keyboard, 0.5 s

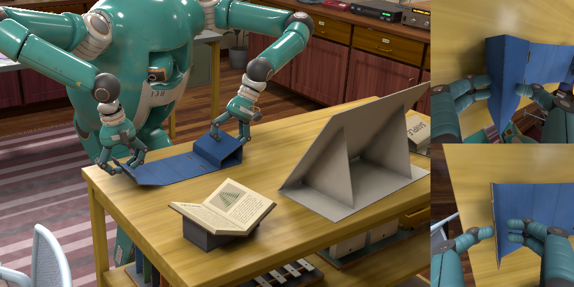R -220 651 1262, 14 98 13, 81 -19 55, 18, tips 0 -21 129, 12 15 130, -12 15 129. L 31 653 1424, -42 86 -29, -72 -51 -47, 35, tips 0 28 127, 12 -24 130, -12 -24 130. Base. Camera 687, 0 41 91, 100 -1 0

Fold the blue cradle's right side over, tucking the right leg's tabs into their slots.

R> d27 f5 w15 i9 e1 l15 z70 thumb 0 -25 16 index 0 29 16 middle 0 27 16 L> x15
